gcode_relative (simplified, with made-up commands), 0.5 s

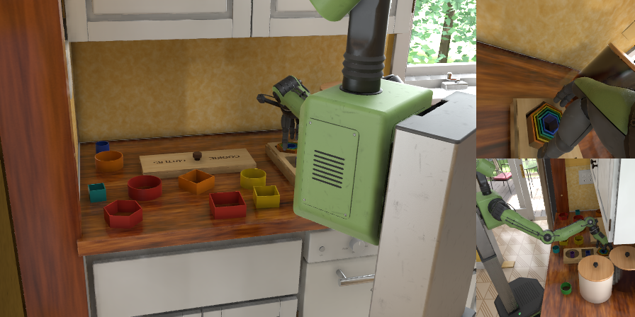R 567 -589 59, -1 0 -100, 29 -96 0, 84, tips 15 -3 124, 24 96 125, 7 96 125, -10 41 65. Base. Camera -360 821 710, 58 -72 -39, -77 -64 2

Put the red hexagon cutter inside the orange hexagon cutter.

G91 G1 X5.3 Y51.8 Z26.8 A0.0 B-0.2 C3.8 S84.2
